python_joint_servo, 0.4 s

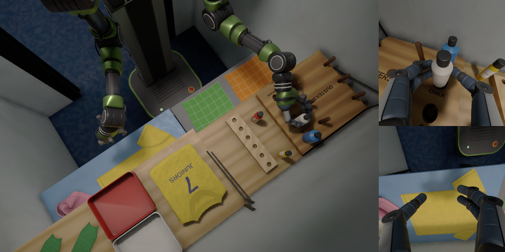R joints 28 -17 114 145 78 63, 320 -419 202, 0 0 -100, 0 100 0, 60, tips 0 -39 145, 12 38 146, -12 38 146. L joints 5 12 100 39 -55 71, 734 244 418, 84 23 -49, 26 -97 0, 32, tips 0 25 145, 12 -24 146, -12 -24 146. Torso joints 769. Base. Camera 664 -231 1376, -16 10 -98, 57 82 0
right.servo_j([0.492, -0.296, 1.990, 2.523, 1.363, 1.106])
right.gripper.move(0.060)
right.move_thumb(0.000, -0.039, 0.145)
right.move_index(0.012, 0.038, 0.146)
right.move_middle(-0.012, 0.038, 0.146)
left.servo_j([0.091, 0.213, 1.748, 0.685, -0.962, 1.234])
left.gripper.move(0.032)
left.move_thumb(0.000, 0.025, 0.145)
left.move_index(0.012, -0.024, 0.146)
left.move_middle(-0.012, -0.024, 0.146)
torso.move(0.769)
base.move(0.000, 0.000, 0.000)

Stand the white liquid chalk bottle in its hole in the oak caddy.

right.move_index(0.012, 0.037, 0.147)
right.move_middle(-0.012, 0.037, 0.147)
left.servo_j([0.090, 0.203, 1.725, 0.699, -0.937, 1.209])
left.gripper.move(0.017)
left.move_thumb(0.000, 0.011, 0.142)
left.move_index(0.012, -0.013, 0.143)
left.move_middle(-0.012, -0.013, 0.143)
